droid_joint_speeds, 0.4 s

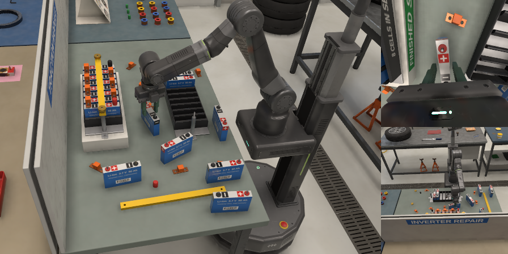R joints -6 38 75 0 66 80, 603 -8 74, 0 0 -100, -96 -28 0, 40. Torso joints 407. Base. Camera 765 1121 1067, -21 -70 -68, -97 21 8

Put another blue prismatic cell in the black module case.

[0.00, 0.00, 0.00, 0.00, 0.00, 0.00, 1.00, 0.000, 0.000, 0.000, 0.000]
